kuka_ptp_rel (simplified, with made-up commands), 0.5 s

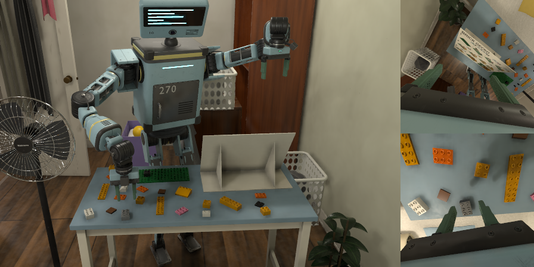R joints 82 52 -94 74 84 -68 39, 503 -415 76, -1 0 -100, 28 96 0, 52. L joints 122 35 -81 68 98 -115 36, 530 281 513, 0 0 -100, 0 -100 0, 110. Torso joints 500. Base. Camera 1674 -692 828, -82 43 -38, 47 88 0

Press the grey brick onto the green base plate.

R: PTP_REL {A1 -2.83, A2 -5.84, A3 1.69, A4 -14.00, A5 2.41, A6 2.02, A7 -9.47}
